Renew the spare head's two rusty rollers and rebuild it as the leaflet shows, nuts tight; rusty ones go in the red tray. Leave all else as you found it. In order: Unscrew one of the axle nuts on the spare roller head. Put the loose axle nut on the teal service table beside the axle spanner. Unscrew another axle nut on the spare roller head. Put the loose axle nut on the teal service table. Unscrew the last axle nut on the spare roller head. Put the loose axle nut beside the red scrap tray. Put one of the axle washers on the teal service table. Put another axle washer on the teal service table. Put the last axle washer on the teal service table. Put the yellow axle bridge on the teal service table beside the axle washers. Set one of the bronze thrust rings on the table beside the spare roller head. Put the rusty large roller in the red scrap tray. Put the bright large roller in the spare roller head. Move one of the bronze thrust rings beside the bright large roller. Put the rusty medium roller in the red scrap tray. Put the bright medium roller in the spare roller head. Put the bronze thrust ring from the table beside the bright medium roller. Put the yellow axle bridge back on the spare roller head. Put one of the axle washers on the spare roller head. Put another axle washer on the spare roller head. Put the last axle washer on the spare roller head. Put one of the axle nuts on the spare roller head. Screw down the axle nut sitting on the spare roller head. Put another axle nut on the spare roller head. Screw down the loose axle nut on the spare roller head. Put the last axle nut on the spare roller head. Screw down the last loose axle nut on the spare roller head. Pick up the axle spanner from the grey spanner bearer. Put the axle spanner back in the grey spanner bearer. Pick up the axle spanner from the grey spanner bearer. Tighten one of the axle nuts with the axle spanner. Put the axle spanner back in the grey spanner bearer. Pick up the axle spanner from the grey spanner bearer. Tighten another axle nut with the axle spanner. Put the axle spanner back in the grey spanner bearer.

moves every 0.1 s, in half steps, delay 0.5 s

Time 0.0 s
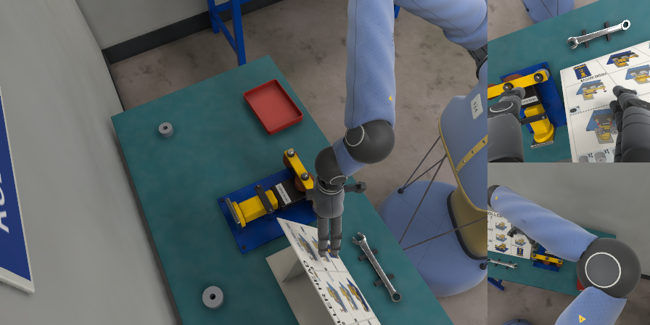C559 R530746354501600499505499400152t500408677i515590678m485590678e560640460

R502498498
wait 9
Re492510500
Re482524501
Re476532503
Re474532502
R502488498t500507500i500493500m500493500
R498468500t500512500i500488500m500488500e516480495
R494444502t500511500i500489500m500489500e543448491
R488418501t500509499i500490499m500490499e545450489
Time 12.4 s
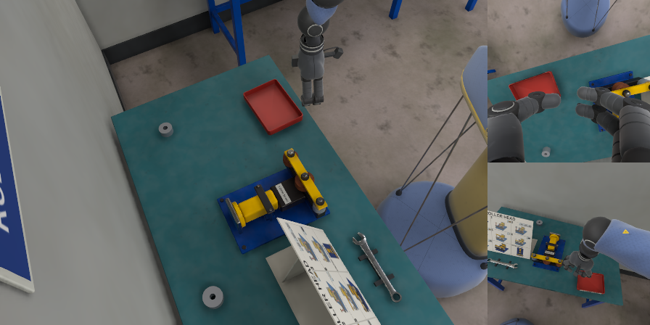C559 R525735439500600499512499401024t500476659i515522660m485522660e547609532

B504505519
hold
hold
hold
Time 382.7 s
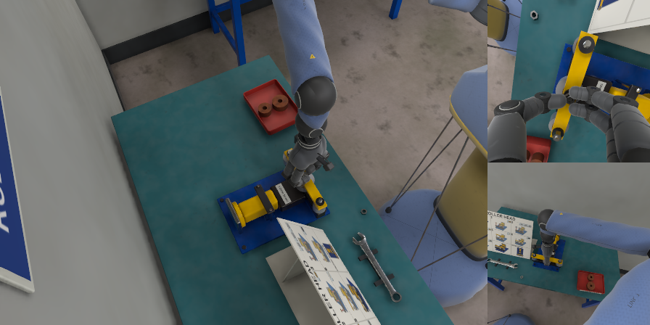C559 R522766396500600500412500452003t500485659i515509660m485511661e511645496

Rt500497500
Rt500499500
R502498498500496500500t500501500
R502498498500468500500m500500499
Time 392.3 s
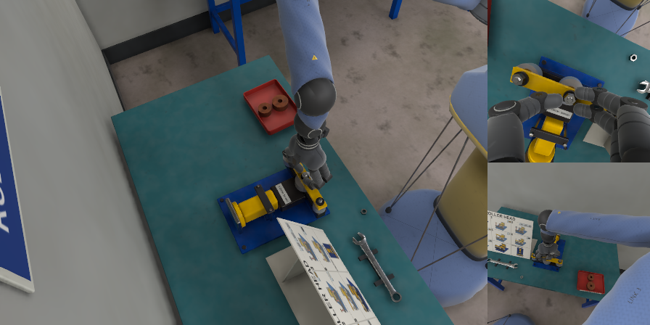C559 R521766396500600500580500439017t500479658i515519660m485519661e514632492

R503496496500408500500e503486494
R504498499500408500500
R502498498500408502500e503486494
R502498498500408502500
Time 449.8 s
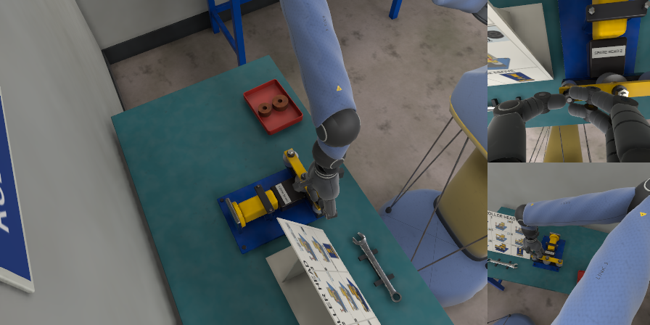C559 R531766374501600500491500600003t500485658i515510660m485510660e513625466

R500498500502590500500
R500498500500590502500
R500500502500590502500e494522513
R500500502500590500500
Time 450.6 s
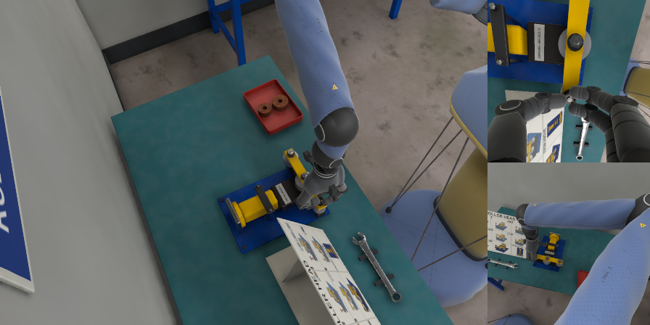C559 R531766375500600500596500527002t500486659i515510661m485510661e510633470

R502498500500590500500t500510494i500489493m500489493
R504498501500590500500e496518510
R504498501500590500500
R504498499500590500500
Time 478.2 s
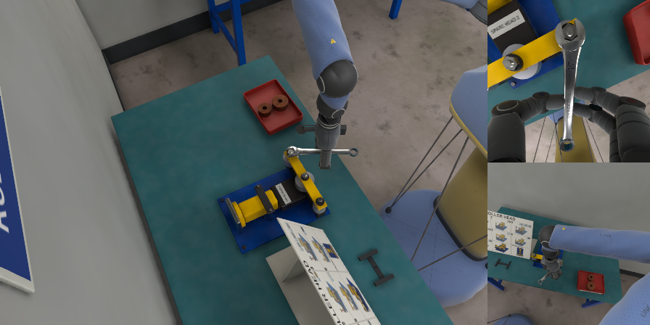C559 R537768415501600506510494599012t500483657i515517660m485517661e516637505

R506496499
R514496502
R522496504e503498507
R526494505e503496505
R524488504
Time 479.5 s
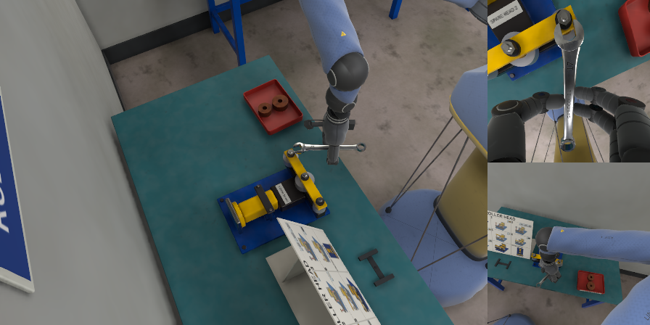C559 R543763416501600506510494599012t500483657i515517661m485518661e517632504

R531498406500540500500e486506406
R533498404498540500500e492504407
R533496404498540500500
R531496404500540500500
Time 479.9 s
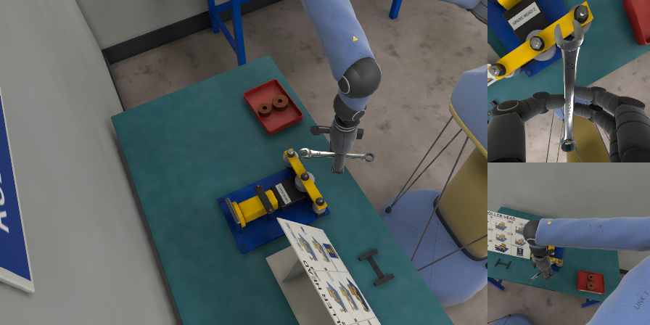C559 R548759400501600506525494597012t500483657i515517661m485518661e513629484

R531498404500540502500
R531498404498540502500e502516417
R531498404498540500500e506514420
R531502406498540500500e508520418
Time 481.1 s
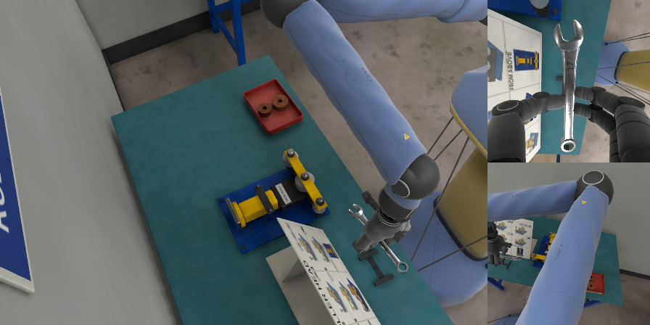C559 R567765338505600503591495541012t500483657i515517661m485518661e514641421

R502544498500500498500
R502528500
R500514500
hold
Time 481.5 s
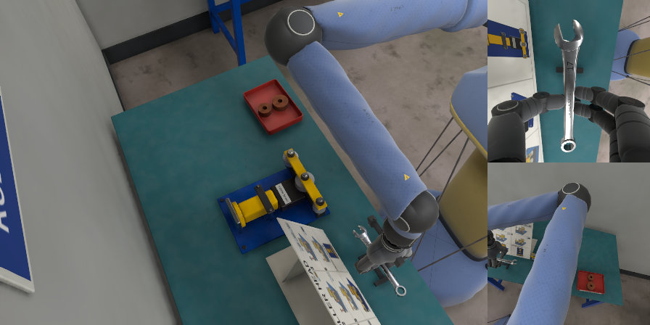C559 R569785332502600501593498537012t500483657i515517661m485518661e515654412

hold
Rt500507496i500494497m500494498
R502496500t500502499i500498499m500498499
Rt500499500i500501500m500501500
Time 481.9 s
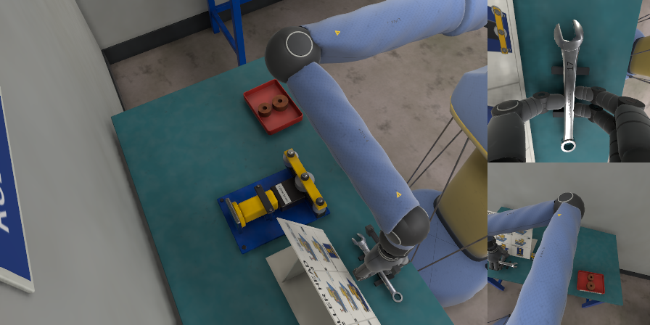C559 R569794332503600502593497537012t500483657i515517661m485518661e514661412

R502494498t500498500i500502500m500502500
Rt500497500i500503500m500503500
Rt500496500i500504499m500504499
Rt500493501i500506499m500505499
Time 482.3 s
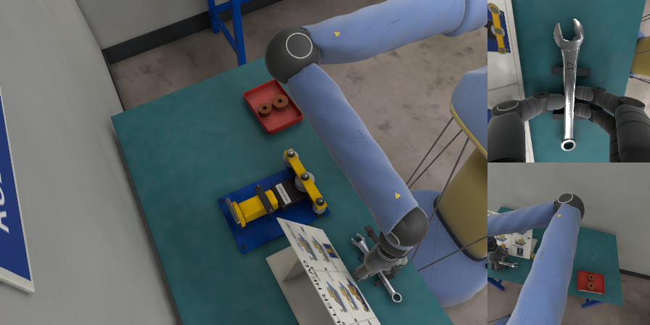C559 R569795332503600501593497537012t500483657i515517661m485518662e514661412

Rt500495501m500504499
R502500498500498500500i500503499m500502499
R502502498500492502500t500499501
R501504496497488506500t500499501
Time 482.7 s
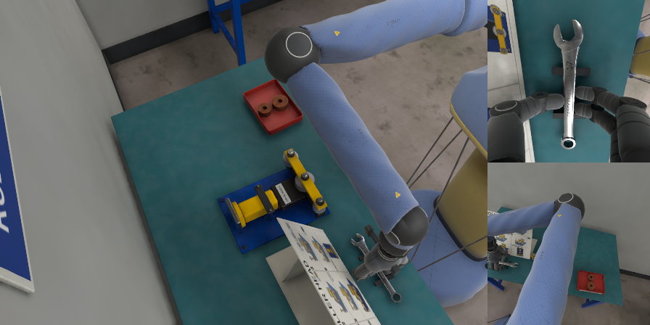C559 R569794332503600501593497537018t500480657i515520662m485521662e514660412

hold
hold
hold
Rt500505500i500495500m500495500
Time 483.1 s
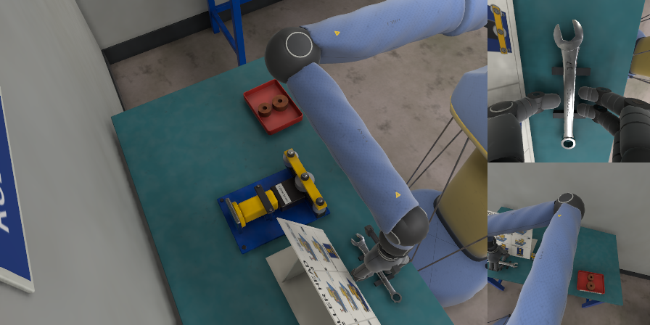C559 R569794332503600501592497539028t500475658i515525660m485525661e515660411

hold
Ri500495500m500495500
Rt500503500i500495500m500495500
Ri500495500m500495500
Rt500503500i500495500m500495500
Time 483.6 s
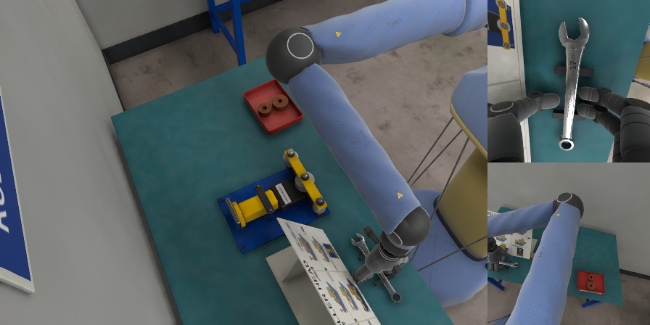C559 R568795331500600500590500543029t500474659i515525660m485525660e515660411

Rt500500499i500500499m500499500
Rt500502498i500497498m500497498
R500498498t500506496i500494496m500494496
Rt500509495i500491496m500491495
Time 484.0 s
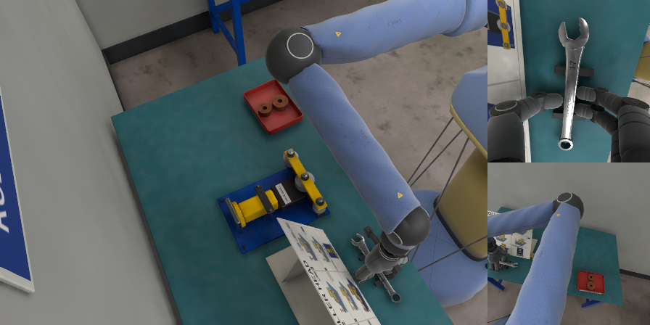C559 R568795331500600500590500543018t500479659i515519660m485519660e515660411

hold
Rt500507497i500490496m500490495
hold
hold
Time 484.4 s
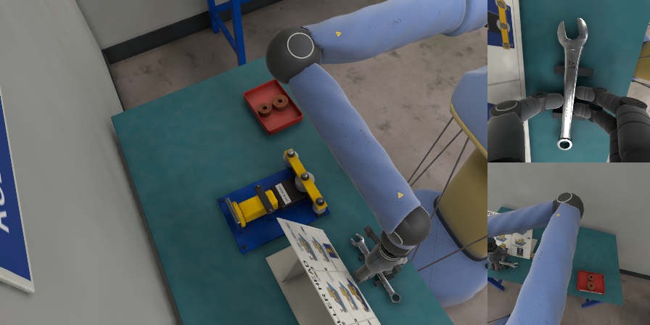C559 R569795331500600500590500543016t500480658i515519660m485518661e515660411

R500486498m500490495
R500476498
R500468498e501474504
R502466500
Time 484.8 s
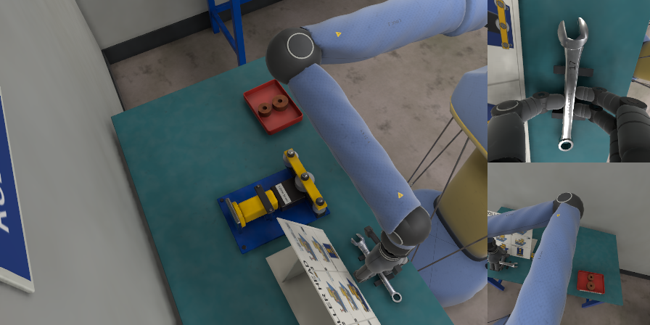C559 R569795331500600500590500543013t500483657i515518660m485517660e515660411

R501454506
R498440510
R495420515502498500500
R496408524502494500500
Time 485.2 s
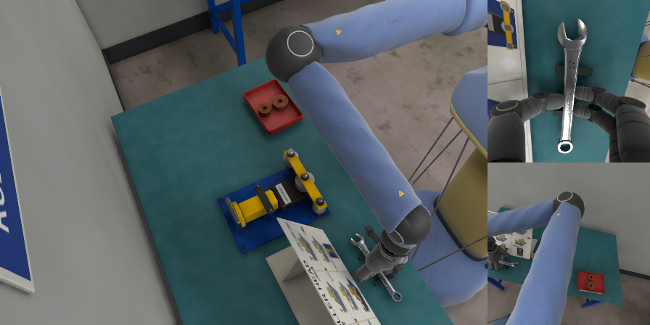C559 R568792331500600500590500543012t500482657i515517660m485516660e515657411

R487408540500480500500e498428559
R479422561502462498500e494430578
R471450582502444498500e490450594
R465476595502430500500e486468603
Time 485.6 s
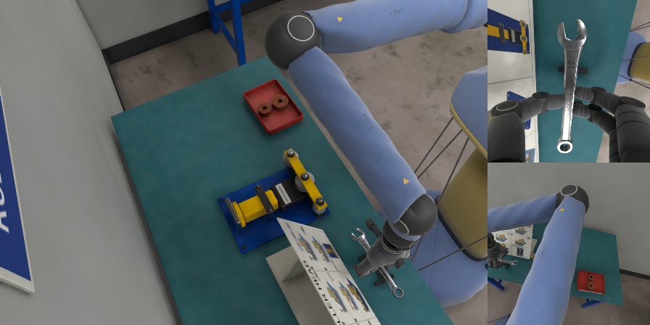C559 R568781333500600500590500543012t500482657i515517660m485516660e515647416

R464490599502424500500e488478605
R466498600502422498500e491484606
R467498598502422500500e495486611
R467496598502424500500e499490611
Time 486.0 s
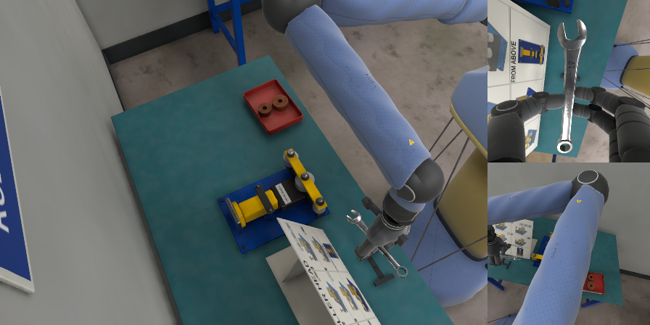C559 R564762344500600500579500561012t500482657i515517660m485516660e513633433

R467496598502424500500e505490612
R465496595500424500500e510494616
R467498594502426500500e510502616
R467496594502426500500e516502615
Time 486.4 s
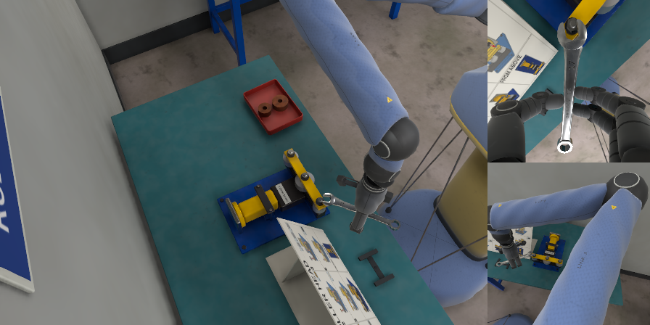C559 R555761367500600500532500595012t500482657i515517660m485516660e512628456

R468496592502426500500e523502614
R470498590502428500500e527504612
R470498588500430502500t500507497i500491495e533508611
R469496586500432502500e537510612
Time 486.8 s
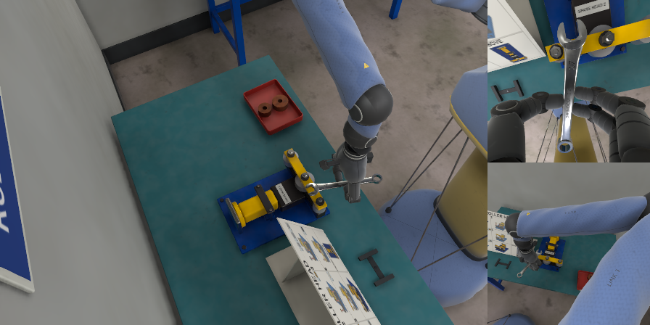C559 R547761389500600500475500597012t500482657i515517660m485516660e513627482

R471502582502442502500e536516598
R473520570505460505500e522524569
R480530545505478507500e510526538
R487520506e496516501
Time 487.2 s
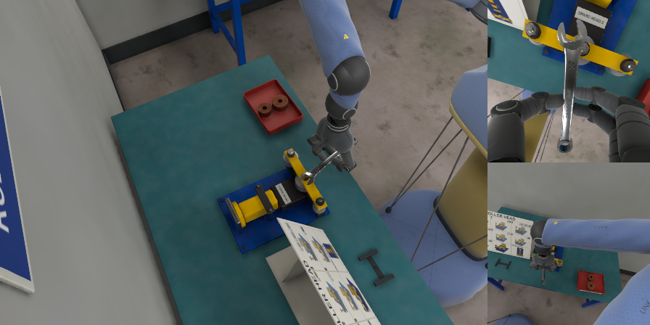C559 R539761410500600500427500568012t500482658i515517660m485516660e520627507

R495506481e489504482
R501498482
hold
R504496501500500502500
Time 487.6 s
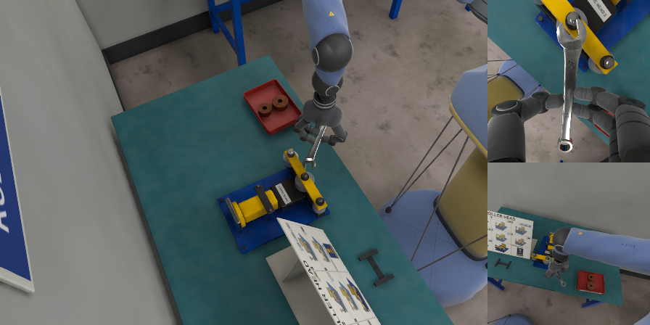C559 R533765427498600500407498536012t500481658i515517660m485516660e525632522

hold
hold
R501494492
R502492488
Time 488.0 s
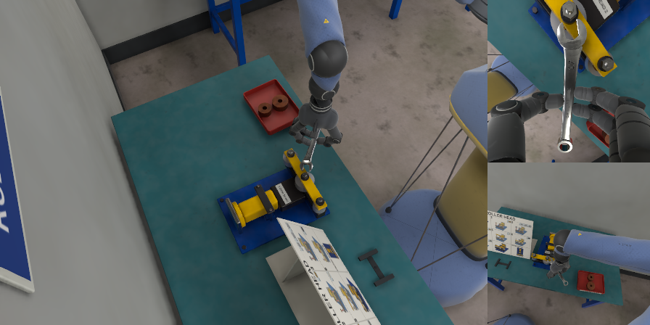C559 R531767425497600501406496535012t500481658i515517660m485516660e523631519

R502496488
R502498490
R501498492
R501498494
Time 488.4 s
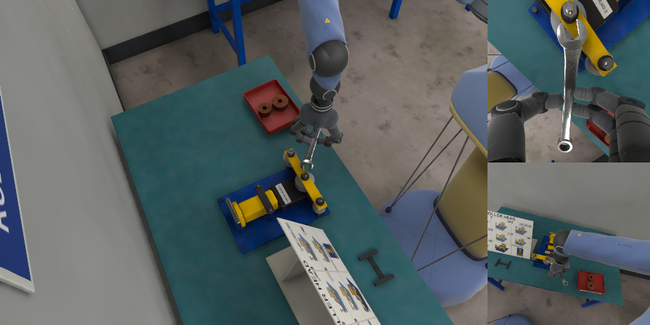C559 R531767426496600501406496535012t500481658i515517660m485516660e523631518

R503498494500500498500
R505498493500502498500
R505498493500506500500
R507498493500508502500
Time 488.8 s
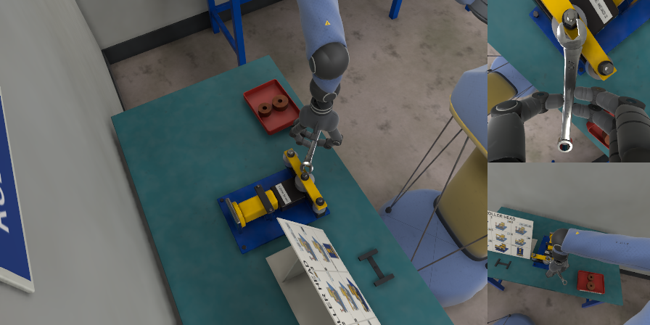C559 R531767423496600501406496535012t500481658i515517660m485516660e522631516

hold
hold
hold
hold
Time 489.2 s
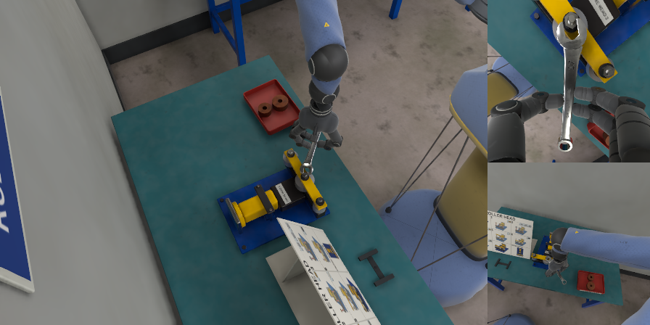C559 R531767422497600501407497536012t500481658i515516660m485516660e521631515

R507498493500508500500
R510500490500514500500
R503500492500504500500
R494498497500492500500
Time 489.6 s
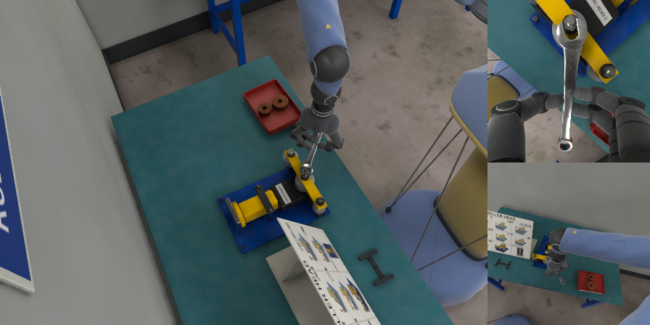C559 R531767422496600501408496539012t500481658i515516660m485516660e521631515

R494496497500492500500
R499496496500494500500
R503496494500500500500
R505496495500504500500
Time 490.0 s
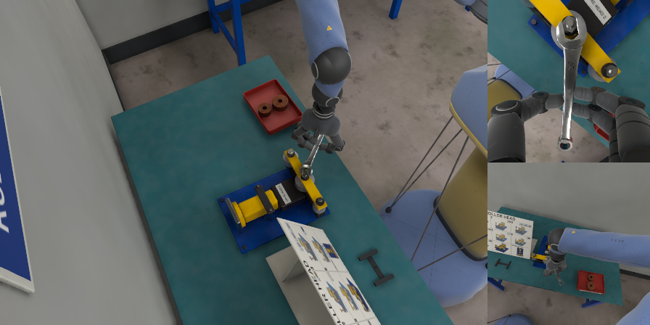C559 R532767420497600501410496543012t500481658i515516660m485516660e520632513

R505496495
hold
hold
hold
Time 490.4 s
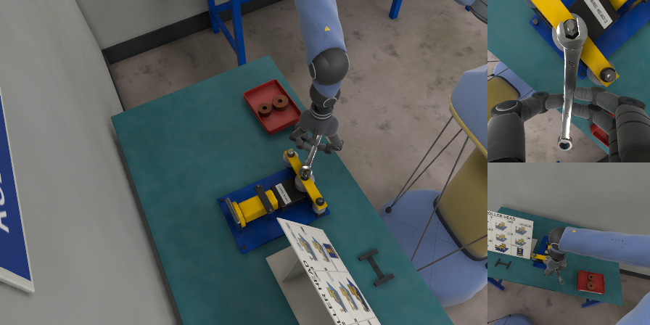C559 R531767420497600501408497540012t500481658i515516660m485516660e520632513

R522498488502528500500e493496481
R543498475502554502500e485494457
R547496466502560502500e483498446
R546496459502560502500e482496440
R538496456504560503500
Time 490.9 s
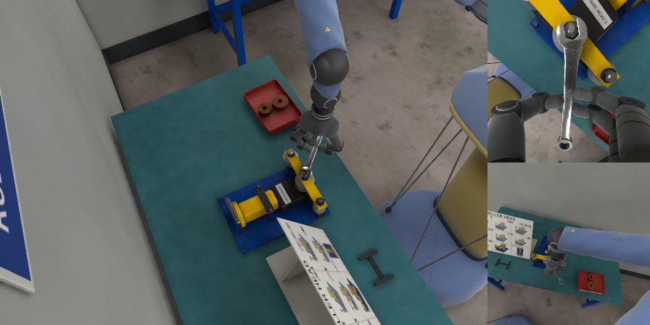C559 R531767419497600501409497541012t500481658i515516660m485516660e520632513

R533496453504558501500
R527498448504556501500
R521498447504554503500
R513496449504548503500e491498437
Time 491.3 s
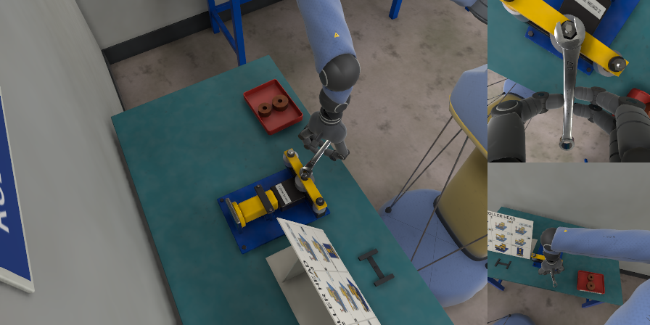C559 R539767415497600503430495571012t500482658i515517660m485517660e516630500

R508496453504544501500
R504496454504540499500t500506496i500491496m500489495
R500498455504538501500
R496496455504536501500
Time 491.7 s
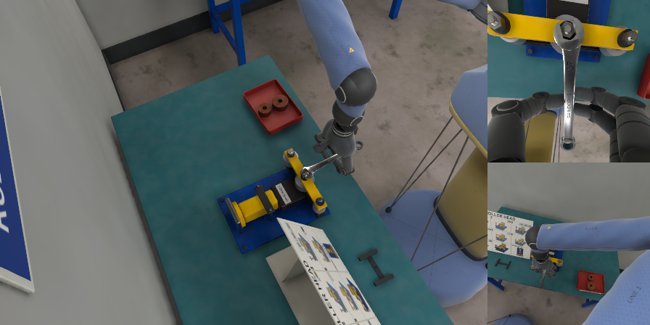C559 R545768406498600508467492594012t500483658i515517660m485518660e513630484

R494494454502534500500
R491494458502530500500
R490496466502526498500e499502484
R490496474500516500500
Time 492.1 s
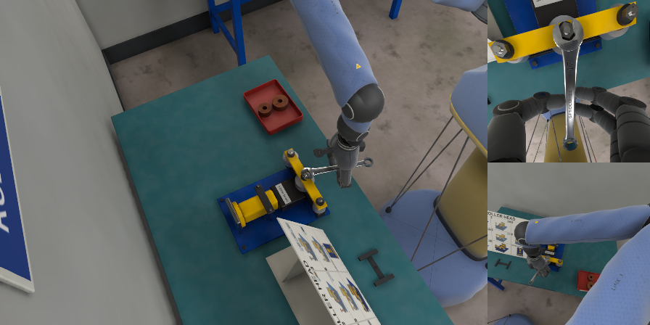C559 R547768398500599511499489599013t500484657i515518660m485520661e511630474

R493496483
R494496487500500500500
hold
hold
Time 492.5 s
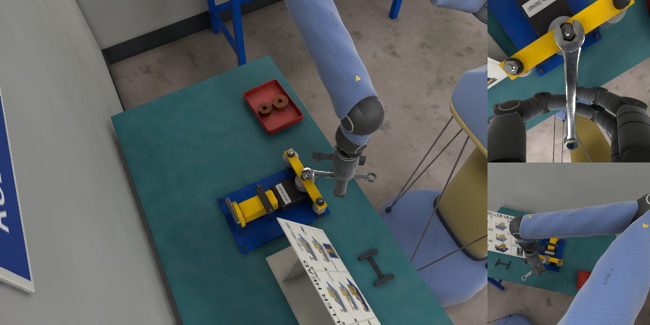C559 R547768391503599513523487596013t500486655i515520661m485522662e511631468

R497496495494492501500
R499496504489486502500
R500494510489484502500
R500496512494484501500
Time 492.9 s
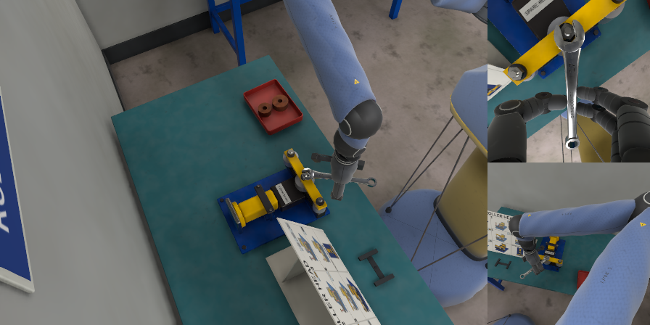C559 R546768390504599512528487595012t500487655i515521662m485523663e511631468

R501496508498490500500t500505498m500490495
R502496502500496500500t500507497i500492496
Rt500507497i500496499m500496499
Rt500504498i500497500m500497500
